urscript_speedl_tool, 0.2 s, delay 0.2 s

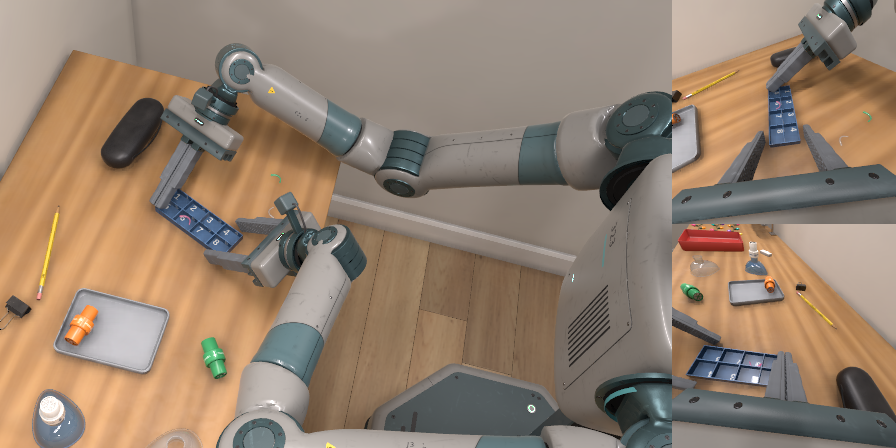R -131 1138 747, -44 67 -60, -81 0 59, 1. L -11 1142 678, -60 67 44, 59 0 81, 70. Camera 1160, 12 84 53, 99 -15 0

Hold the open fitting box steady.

speedl(in_tool([0.000, 0.000, 0.000, 0.00, 0.00, 0.00]), a=5) # right
rq_move(247) # right
speedl(in_tool([0.000, 0.000, 0.000, 0.00, 0.00, 0.00]), a=5) # left
rq_move(127) # left
